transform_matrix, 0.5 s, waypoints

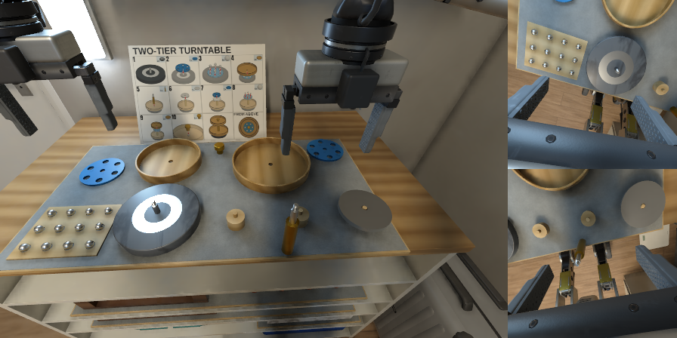R 384 -124 238, 0 0 -100, 0 -100 0, 110. L 438 269 251, 0 0 -100, 8 -100 0, 110. Base. Camera 124 -4 422, 75 -4 -66, -5 -100 0
right matrix: 1.000 -0.002 0.001 0.384 -0.002 -1.000 0.001 -0.124 0.001 -0.001 -1.000 0.238; gripper: 0.110
left matrix: 0.996 0.084 -0.003 0.438 0.084 -0.996 -0.001 0.269 -0.003 0.001 -1.000 0.251; gripper: 0.110
base: 0.000 0.000 0.000

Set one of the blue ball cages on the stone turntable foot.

left matrix: 0.972 0.234 -0.003 0.506 0.234 -0.972 -0.003 0.328 -0.004 0.002 -1.000 0.163
